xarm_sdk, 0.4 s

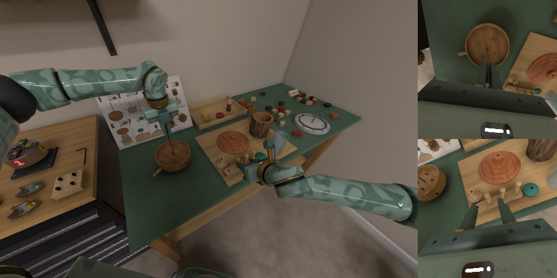R 489 -64 115, 67 38 -64, 49 -87 0, 46. L 531 257 189, 0 -1 -100, 65 -76 1, 8. Base. Camera 148 15 554, 71 13 -70, 18 -98 0
right.set_servo_cartesian([488.8, -63.9, 114.6, 179.9, -50.1, 29.5])
right.set_gripper_position(352)
left.set_servo_cartesian([530.9, 256.9, 188.6, 179.7, 0.1, 40.7])
left.set_gripper_position(59)
base.move(0.0, 0.0, 0.0)

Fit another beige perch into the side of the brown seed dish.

right.set_servo_cartesian([499.3, -57.9, 96.0, 180.0, -50.1, 29.0])
right.set_gripper_position(236)
left.set_servo_cartesian([529.9, 257.3, 185.8, 179.5, 0.0, 40.8])
left.set_gripper_position(0)
base.move(0.0, 0.1, 0.0)
